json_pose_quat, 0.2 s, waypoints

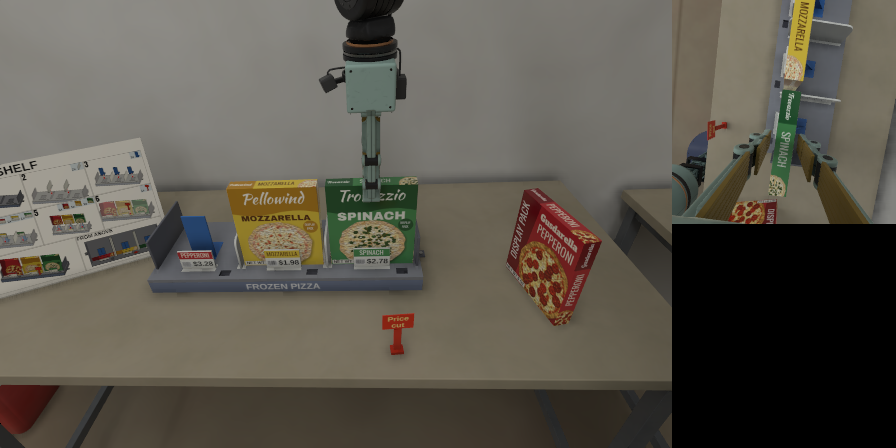R 501 -545 242, 0 -1 -100, 3 -100 1, 52. Base. Camera 494 153 625, 10 -82 -57, -100 -8 -6
{"arm": {"position": [0.501, -0.545, 0.242], "rotation": [0.006, 1.000, 0.015, 0.001], "gripper": 0.052}, "base": [0.000, 0.000, 0.000]}

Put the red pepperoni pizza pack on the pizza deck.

{"arm": {"position": [0.500, -0.545, 0.254], "gripper": 0.056}}
